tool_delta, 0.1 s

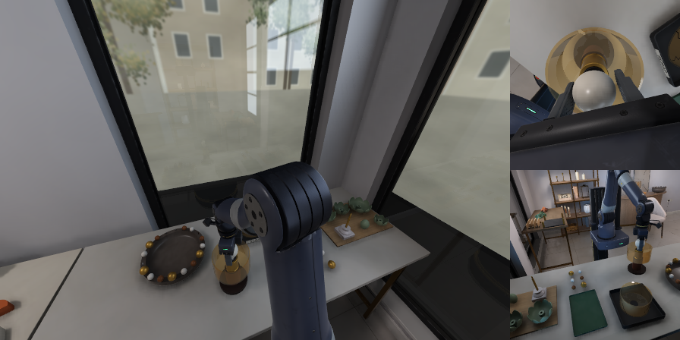R -90 596 405, 0 100 1, 7 -1 100, 63. Base. Camera 775, 0 50 87, 100 0 0

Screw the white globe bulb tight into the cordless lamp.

R501499500500500441500 B500500500
